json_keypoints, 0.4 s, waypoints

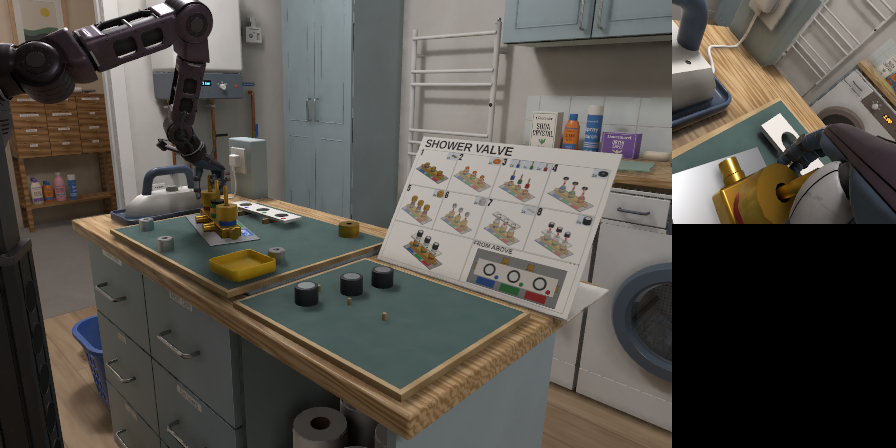R 320 -465 90, 0 1 -100, 64 -77 -1, 59, tips 13 3 105, 20 75 105, 5 75 106, -8 34 55, -18 33 50. Base. Camera -1058 -428 372, 93 -26 -27, -27 -96 0
{"arm": {"points": [319.9, -466.0, 209.6, 294.5, -434.9, 89.8, 345.0, -495.5, 89.4], "thumb": [12.7, 3.2, 104.5], "index": [19.9, 74.6, 105.5], "middle": [5.1, 74.9, 105.5], "ring": [-8.3, 34.2, 55.2], "little": [-18.3, 33.1, 49.5]}, "base": [0.0, 0.0, 0.000]}

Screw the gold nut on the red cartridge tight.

{"arm": {"points": [320.3, -466.8, 209.2, 303.8, -446.0, 89.3, 336.8, -486.1, 89.1], "thumb": [12.7, 8.4, 104.7], "index": [20.2, 70.8, 105.7], "middle": [5.2, 70.5, 104.9], "ring": [-8.3, 34.2, 55.3], "little": [-17.9, 33.2, 48.7]}, "base": [-0.1, -0.1, 0.000]}
